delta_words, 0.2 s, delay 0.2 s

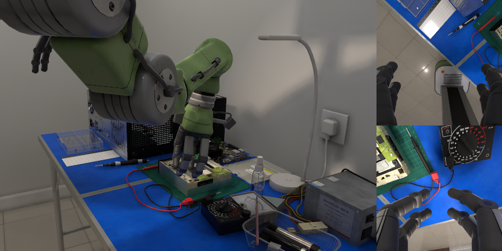R 2 313 721, -19 98 -6, 22 -1 -97, 27, tips 18 -22 147, 18 21 147, -18 21 146, -18 -21 146. L -339 116 917, 0 100 0, 96 0 -27, 126, tips 18 74 147, 18 -74 147, -18 -74 147, -18 74 147. Camera 428, 1 28 96, 100 -2 0

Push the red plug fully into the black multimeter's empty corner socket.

R left 7 down 19 away 8 tipaway 1 ccw 2 close 1t500500500i500500500m500500500r500500500 L left 10 near 3 tipaway 0
